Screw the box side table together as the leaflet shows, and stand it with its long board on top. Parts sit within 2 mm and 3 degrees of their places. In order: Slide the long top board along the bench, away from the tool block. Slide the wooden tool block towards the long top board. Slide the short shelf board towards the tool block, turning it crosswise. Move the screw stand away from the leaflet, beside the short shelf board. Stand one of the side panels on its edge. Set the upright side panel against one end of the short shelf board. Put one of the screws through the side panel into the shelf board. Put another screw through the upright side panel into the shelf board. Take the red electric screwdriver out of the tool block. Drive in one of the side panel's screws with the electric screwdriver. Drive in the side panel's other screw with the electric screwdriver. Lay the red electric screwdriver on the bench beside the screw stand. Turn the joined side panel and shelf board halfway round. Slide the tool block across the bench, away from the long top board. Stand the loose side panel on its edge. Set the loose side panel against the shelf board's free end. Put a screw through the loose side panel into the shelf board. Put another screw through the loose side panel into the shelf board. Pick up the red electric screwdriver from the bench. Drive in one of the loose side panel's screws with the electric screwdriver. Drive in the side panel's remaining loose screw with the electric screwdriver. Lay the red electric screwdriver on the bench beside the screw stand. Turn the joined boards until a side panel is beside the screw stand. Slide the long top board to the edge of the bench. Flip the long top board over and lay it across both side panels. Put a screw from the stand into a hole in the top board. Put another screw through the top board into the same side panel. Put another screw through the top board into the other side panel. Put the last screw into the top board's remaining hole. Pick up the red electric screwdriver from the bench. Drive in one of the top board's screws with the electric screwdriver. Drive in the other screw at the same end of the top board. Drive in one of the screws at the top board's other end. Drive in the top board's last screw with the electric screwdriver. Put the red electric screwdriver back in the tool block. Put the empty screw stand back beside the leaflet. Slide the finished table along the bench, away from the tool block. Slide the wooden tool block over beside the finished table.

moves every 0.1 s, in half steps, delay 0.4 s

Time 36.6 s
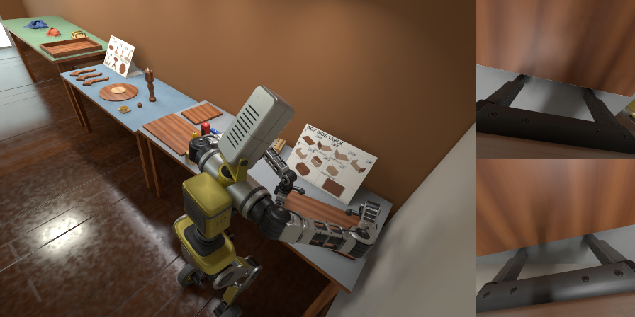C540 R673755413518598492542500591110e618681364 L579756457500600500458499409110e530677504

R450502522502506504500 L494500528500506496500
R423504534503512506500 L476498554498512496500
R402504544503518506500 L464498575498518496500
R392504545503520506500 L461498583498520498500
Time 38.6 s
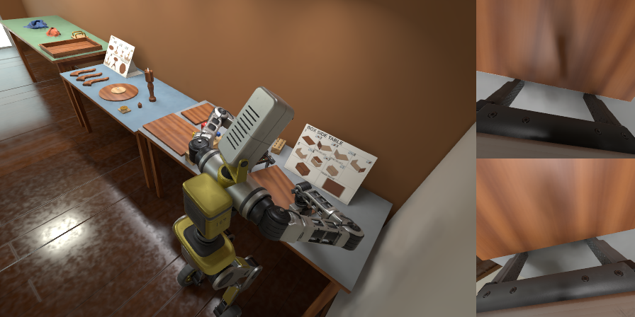C540 R594756432510597479591500541110e616689378 L553756525499600501409500459110e489670530

R396496550508536503500 L512498527496536500500
R397496552508536501500 L514500521496536500500
R399496552506536500500 L517500515494538498500
R401496554508538501500 L517500511494538498500
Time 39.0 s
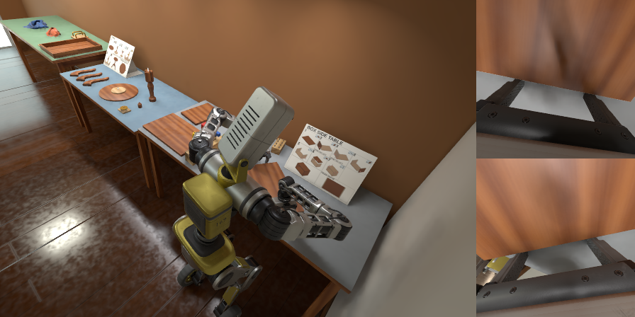C540 R573756437505597478598500520110e612695391 L553756538499600502402500480110e488671530

R407496557508538501500 L517500507496538500500
R419498554506534500500 L516500501496534502500
R434496549506530498500 L515500493496530502500
R452496542506524498500 L511502489494524500500
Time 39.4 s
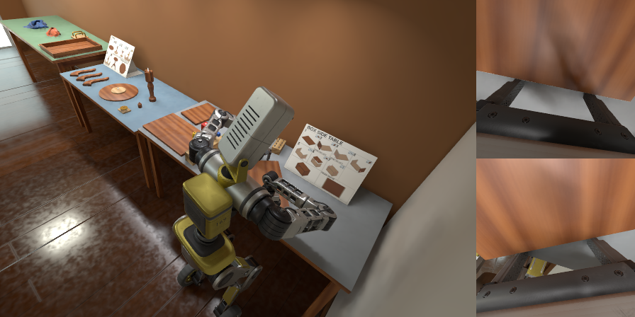C540 R551756444500597477600500498110e603702405 L556756546500600502400500502110e491673529

R469496536506520500500 L505502484494520500500
R488496529 L501502482
R500496522 L499502482
R505496510e506488498 L499502488
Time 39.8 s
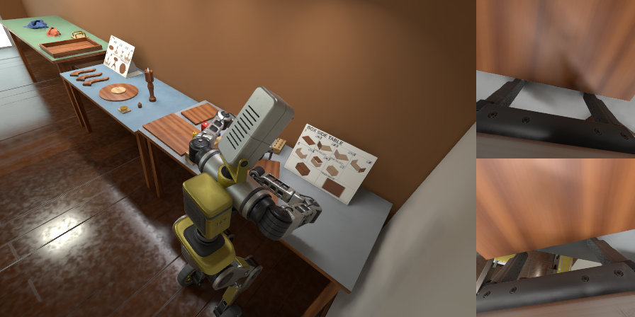C540 R536756450496597478598500480110e593706415 L559756550500600502402500520110e495675528

R502496500e512482499 L502500496
R501488490e516476501 L503492508
R497482482e514482499 L507484517
R497486486 L503484514
